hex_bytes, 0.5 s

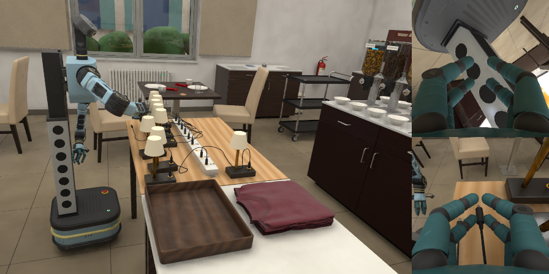R -397 584 1844, -26 45 86, 96 0 29, 3, tips 19 -10 131, 19 10 131, -19 12 132, -19 -12 132. L -861 992 1937, 21 63 -75, 82 -53 -23, 17, tips 19 17 131, 19 -17 131, -19 -16 131, -19 17 131. Base. Camera 1465, 2 36 93, 100 -7 0

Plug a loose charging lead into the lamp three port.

AF47C54E688C3A7784F8B8008008008008008008007DD7EF80081D7F68048027FF800800800D79800800800800800800800800800800800800800800800
